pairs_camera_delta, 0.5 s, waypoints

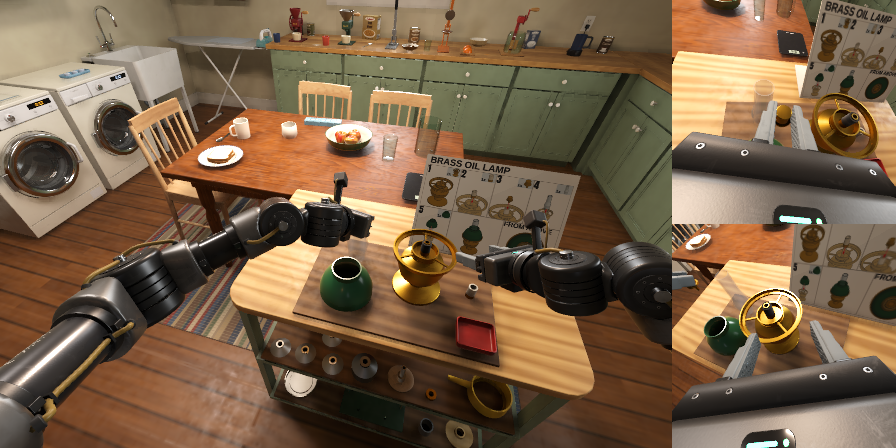R 297 63 642, -19 -10 98, 97 -17 17, 68. L 59 -19 749, 41 -9 91, 88 32 -36, 20. Camera 725, 0 -76 -65

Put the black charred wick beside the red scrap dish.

R: position x=-58 y=-22 z=+81 rotation rx=-0.6 ry=+1.6 rz=+2.8 grip=-14 | L: position x=-3 y=-1 z=+1 grip=-6
